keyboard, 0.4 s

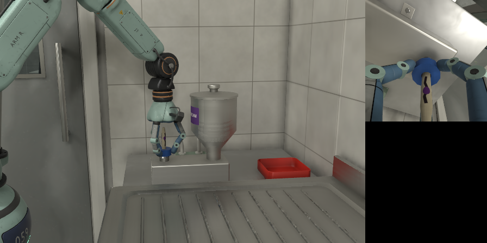R -60 319 1084, 0 100 0, -100 0 -7, 37, tips 0 -27 145, 23 13 145, -23 13 146. Base. Camera 412, 0 21 98, 100 1 0

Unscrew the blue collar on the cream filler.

> d1 e15 z8 thumb 0 -12 2 index 15 8 4 middle -15 8 5
